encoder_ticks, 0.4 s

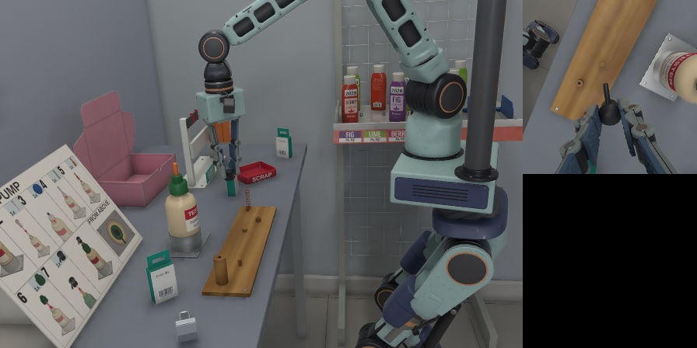R joints -50 28 -21 93 11 61 59, 452 293 164, 0 0 -100, 54 84 -1, 23. Torso joints 348. Base. Camera -109 1242 574, 42 -83 -37, -90 -42 -7
1476,2372,1811,3103,2173,2744,2716,23,348,0,0,2048

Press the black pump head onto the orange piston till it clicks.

1533,2433,1901,2877,2131,2892,2407,13,348,0,0,2048
